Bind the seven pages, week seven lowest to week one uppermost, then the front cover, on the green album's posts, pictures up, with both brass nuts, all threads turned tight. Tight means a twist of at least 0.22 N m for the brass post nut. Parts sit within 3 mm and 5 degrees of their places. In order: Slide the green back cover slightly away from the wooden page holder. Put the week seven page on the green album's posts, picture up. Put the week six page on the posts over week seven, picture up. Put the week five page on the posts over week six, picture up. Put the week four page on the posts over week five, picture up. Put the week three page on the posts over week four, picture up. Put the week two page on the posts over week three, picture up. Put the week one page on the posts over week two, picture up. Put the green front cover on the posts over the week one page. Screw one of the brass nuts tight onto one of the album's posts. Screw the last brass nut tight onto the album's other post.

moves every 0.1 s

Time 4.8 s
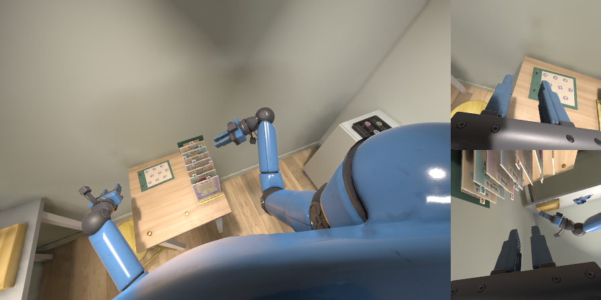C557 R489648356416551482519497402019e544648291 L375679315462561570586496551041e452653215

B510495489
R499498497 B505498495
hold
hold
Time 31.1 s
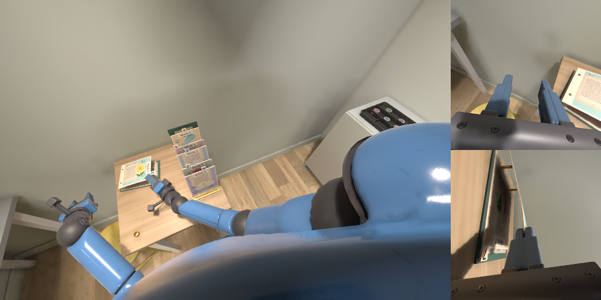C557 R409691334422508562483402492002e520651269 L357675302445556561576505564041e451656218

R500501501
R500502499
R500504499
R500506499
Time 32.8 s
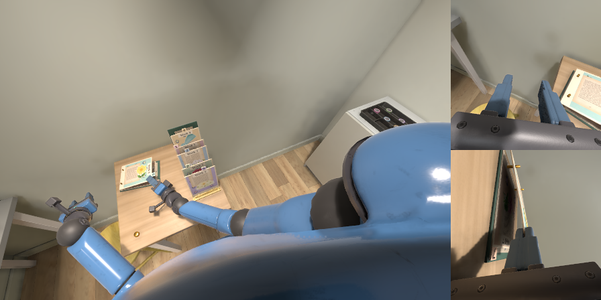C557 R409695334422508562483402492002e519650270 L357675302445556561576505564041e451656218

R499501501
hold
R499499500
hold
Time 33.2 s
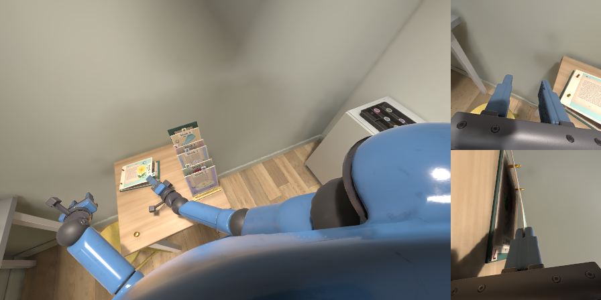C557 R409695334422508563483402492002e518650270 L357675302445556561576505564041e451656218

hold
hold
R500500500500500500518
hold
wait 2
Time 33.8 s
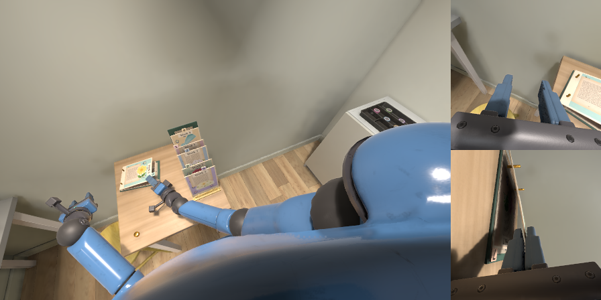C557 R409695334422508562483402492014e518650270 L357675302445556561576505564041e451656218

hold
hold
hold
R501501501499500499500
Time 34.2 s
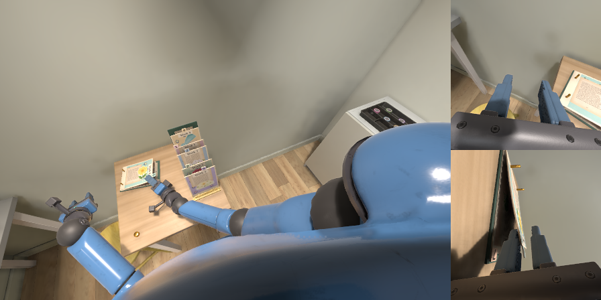C557 R409695334422508562483402492020e518650270 L357675302445556561576505564041e451656218

R502502502497502498500
R503503503495503497500
R503505502494502496500
R503506502493502496500
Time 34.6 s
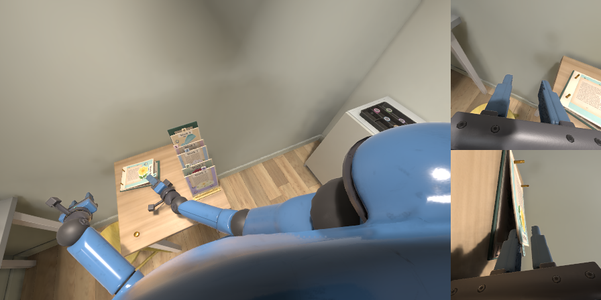C557 R410696335424515564480402498020e519650270 L357675302445556561576505564041e451656218

R502505500491502496500
R501505499490501496500
R501504498491500496500
R501504497492501496500
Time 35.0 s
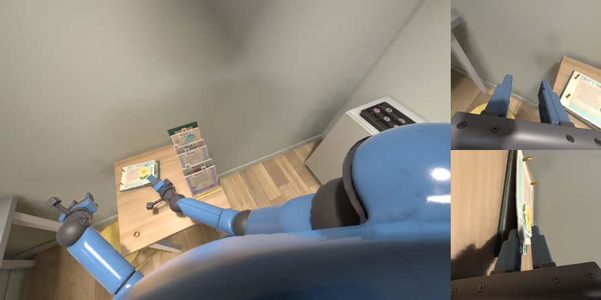C557 R410699335427529562474405514020e521651269 L357675302445556561576505564041e451656218

R503504495492501496500
R505504493493500497500
R508502492494499498500
R510499490496499498500
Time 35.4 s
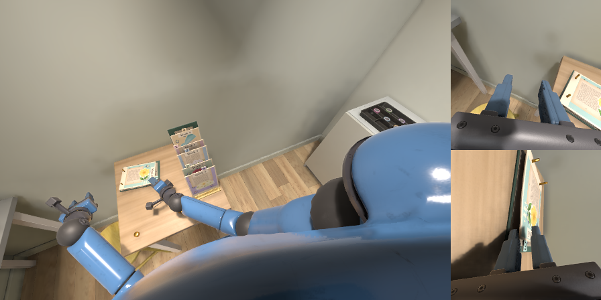C557 R413700332429539559470408524020e524652268 L357675302445556561576505564041e451656218

R511493491
R512487492501499500500
R509478494504498502500
R505468496507496504500
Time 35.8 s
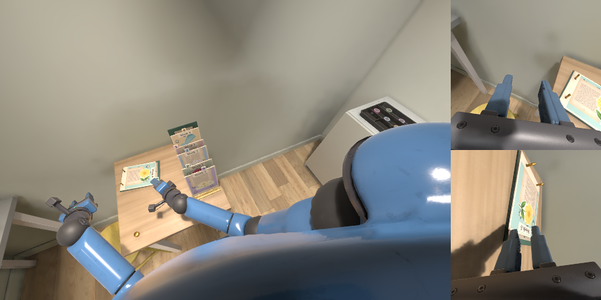C557 R417696329428539558469408523020e532654264 L357675302445556561576505564041e451656218

R501458498511494506500
R499450499516493508500
R498444497520491510500
R498441492524489511500
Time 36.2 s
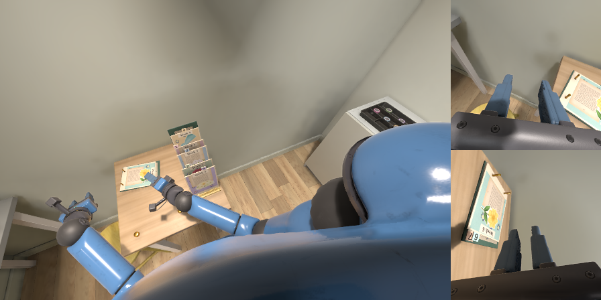C557 R417673327418516555479402497020e538655262 L357675302445556561576505564041e451656218

R499441487526488510500
R501444481526487509500
R504448476527486507500
R507453472528486506500
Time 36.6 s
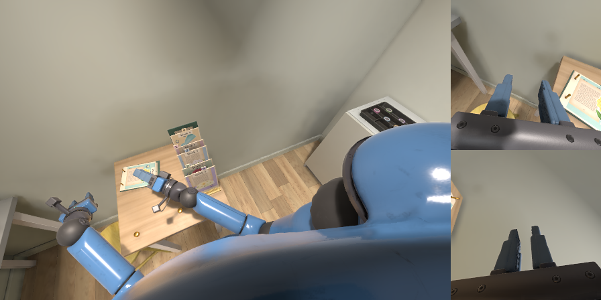C557 R417649319409486538495411456020e542656260 L357675302445556561576505564041e451656218

R511457473526486505500
R515461477524487505500
R520466486521489504500
R525471498518490503500
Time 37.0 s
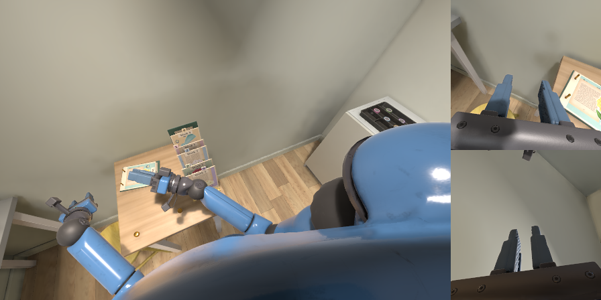C557 R424631309405471512511433427020e546656258 L357675302445556561576505564041e451656218

R532475510515491501500
R539479521511493499500
R545484527508494497500
R550489528507495494500
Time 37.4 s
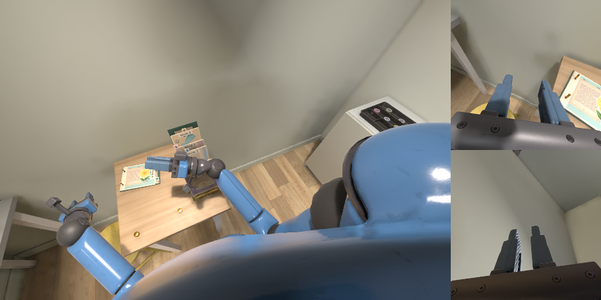C557 R438623315404471497519446418020e547656259 L357675302445556561576505564041e451656218

R550498526507497490500
R547507521508498486500
R541516516510497484500
R535524513512496482500
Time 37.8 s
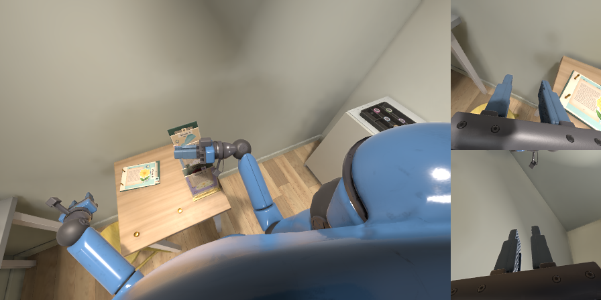C557 R462625325401493489513455412020e547656261 L357674302445556561576505564041e451656218

R530531510515495481500
R526536508518493480500
R524539506518490480500
R526539505517489480500
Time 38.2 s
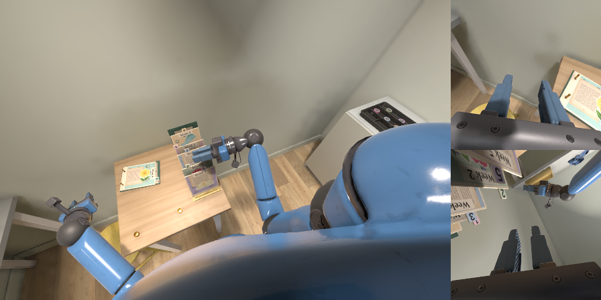C557 R473638328404523483511472405020e546655267 L357675302445556561576505564041e451656218

R526537504514489482500
R525534502511489485500
R521530501508490488500
R516526499504492490500
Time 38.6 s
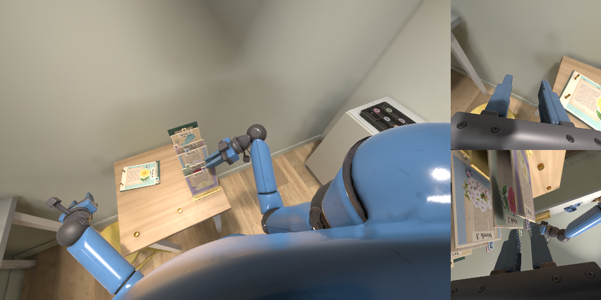C557 R486656329419552474523488404020e546655272 L357675302445556561576505564041e451656218

R510522498502494493500
R505517497501496497500
R502512497500498498500
R500507498
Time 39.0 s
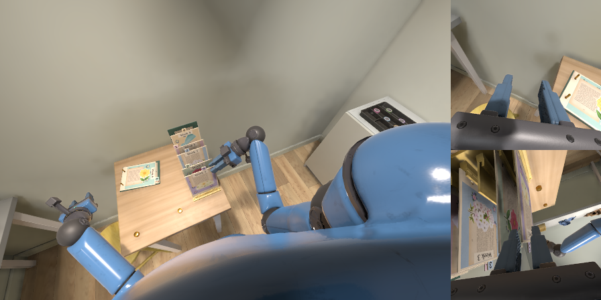C557 R489664328424557469529487405020e546655271 L357675302445556561576505564041e451656218

R500504499
hold
hold
hold
R500499500500499500480
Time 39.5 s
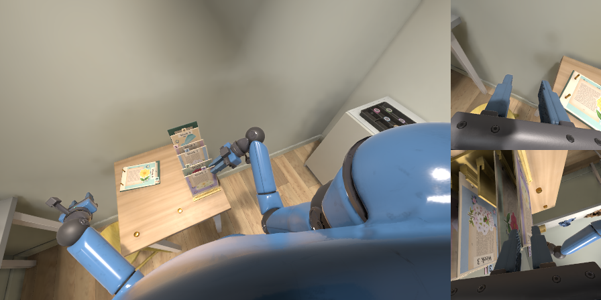C557 R489665328424558469529487405020e546655271 L357675302445556561576505564041e451656218

hold
R500500500500500500500
hold
hold
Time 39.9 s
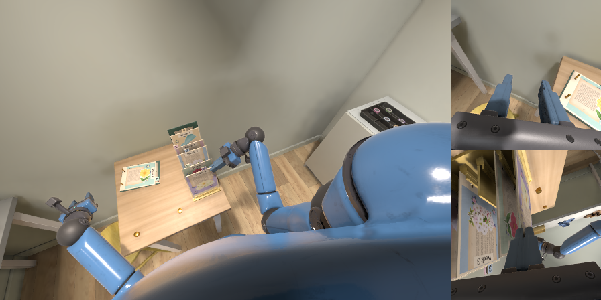C557 R489665328425558469530487405002e546655271 L357675302445556561576505564041e451656218

hold
R500498500
R499496500
R497493500500501501500
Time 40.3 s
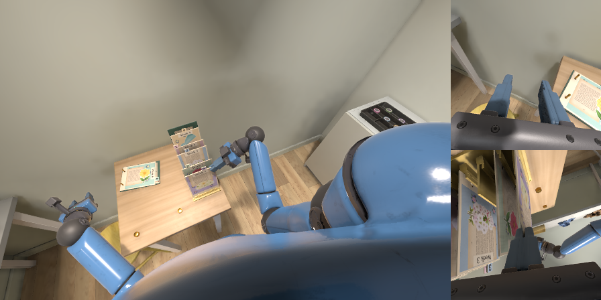C557 R489664328425558469529487405002e546655272 L357675302445556561576505564041e451656218

R494488499498502501500
R488482495495503502500
R480477491492503504500
R474475487488503505500
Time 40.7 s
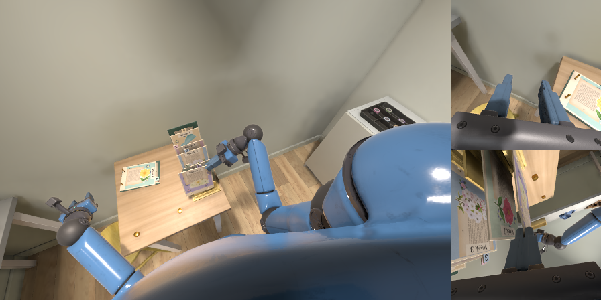C557 R484658327422554469526483405001e545655272 L357675302445556561576505564041e451656218

R468472484483503505500
R462472484480504505500
R456475488478506505500
R451479495479509505500
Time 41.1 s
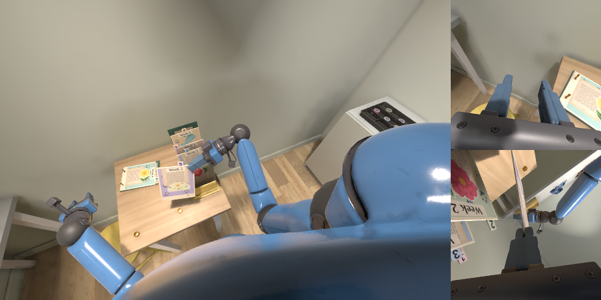C557 R466645320416536460522457413001e542654274 L357675302445556561576505564041e451656218

R447483503481513505500
R444487512482517505500
R441491519484520504500
R440494522486522505500
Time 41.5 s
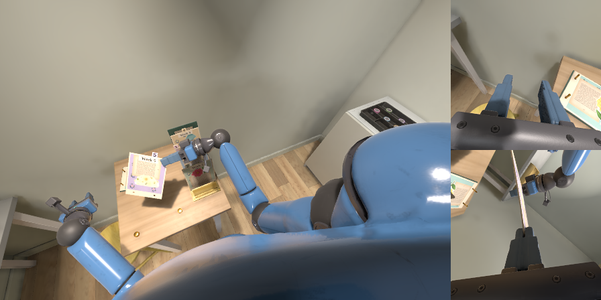C557 R441639325406520474507435424001e537653276 L357675302445556561576505564041e451656218

R440494523486523506500
R444494520486523508500
R447492517487523509500
R452493512488523511500
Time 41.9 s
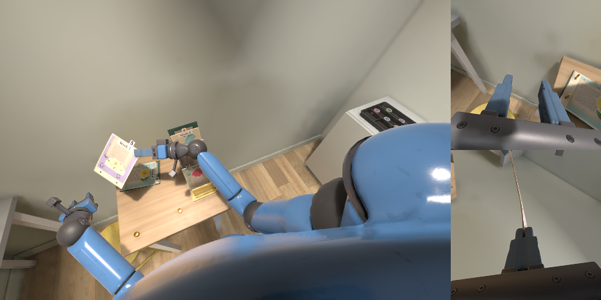C557 R419636333400507500494422438001e529652276 L357675302445556561576505564041e451656217

R458494507488521512500
R466501503488519512500
R474512501488517511500
R483525499488516508500
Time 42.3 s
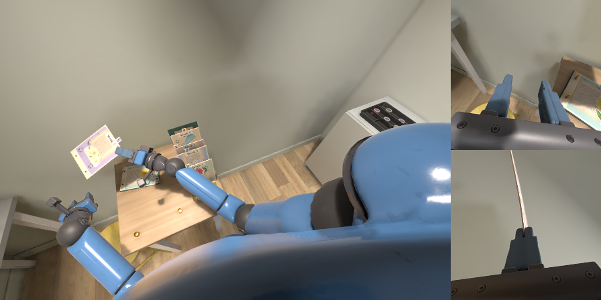C557 R400636336406491533494409459001e522651274 L357675302445556561576505564041e451656218

R492538499488514505500
R500550499489513502500
R507561500489513499500
R512565500489512498500
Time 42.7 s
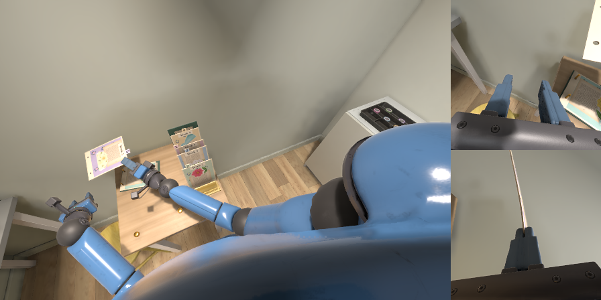C557 R399654335414493551493404474001e521651270 L357675302445556561576505564041e451656218

R516562499491512497500
R517553498493511497500
R515544498495508497500
R512533498496506498500
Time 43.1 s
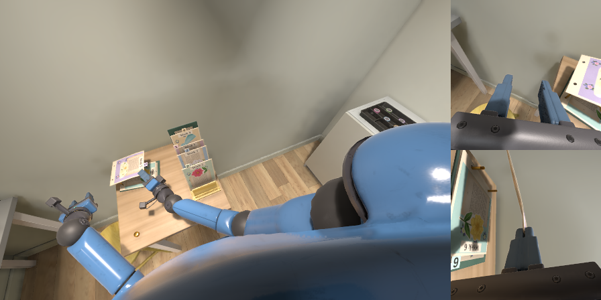C557 R406681335425504566486402490001e520651268 L357675302445556561576505564041e451656218

R509523498498504499500
R505514499499502499500
R502507500
hold
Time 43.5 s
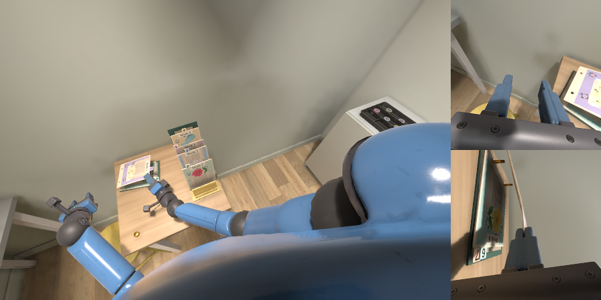C557 R409689334428506569484402493001e519650268 L357675302445556561576505564041e451656218

hold
hold
R500501499
R500502499
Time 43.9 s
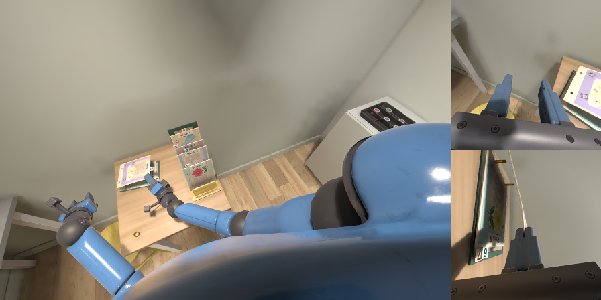C557 R409689334428506569484402492001e519650268 L357675302445556561576505564041e451656218

R500503500500500501500
R500504500
R500504500
R500502500
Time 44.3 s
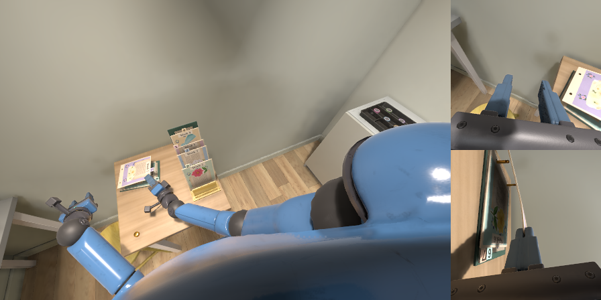C557 R409691334428506569485401492001e517650269 L357675302445556561576505564041e451656218

R500502500
R501501499
hold
R500501501
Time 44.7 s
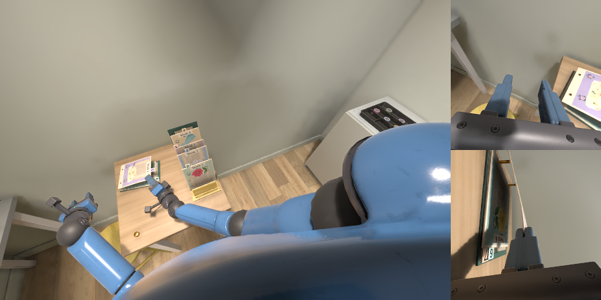C557 R409691334428506569485401493001e517650269 L357675302445556561576505564041e451656218

hold
R500500501
R500502500
R500503500
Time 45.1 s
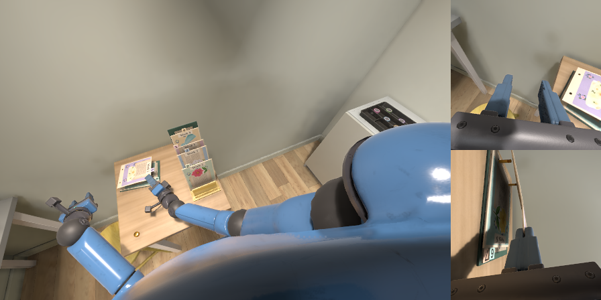C557 R409692334428506569485401492001e517649269 L357675302445556561576505564041e451656218

R500503499
R500504499
R500505500
R499505500
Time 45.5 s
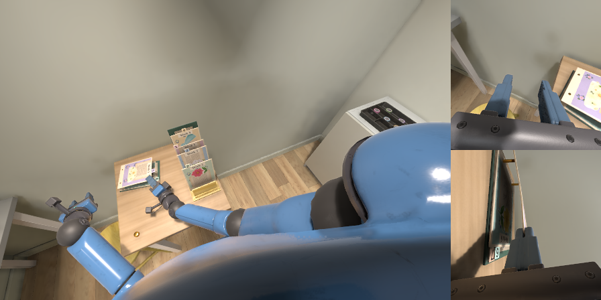C557 R409694334428506569485401492001e515649270 L357675302445556561576505564041e451656218

R499503500
hold
hold
hold
R501499500
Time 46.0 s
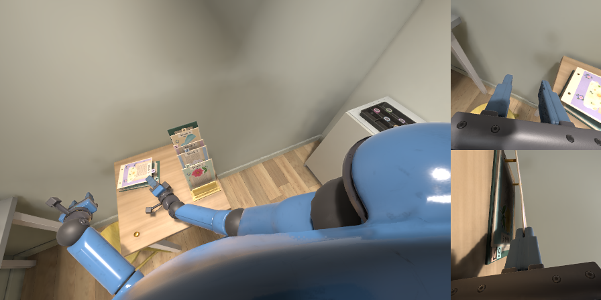C557 R409695334428506569485401492001e514648270 L357675302445556561576505564041e451656218

hold
hold
R501500500
R500500500
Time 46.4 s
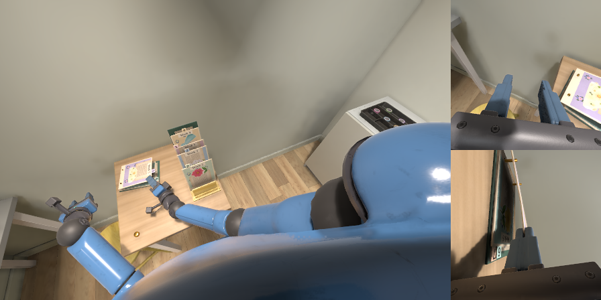C557 R409695334428506569485401493001e515649270 L357675302445556561576505564041e451656218

hold
R499500500
hold
hold
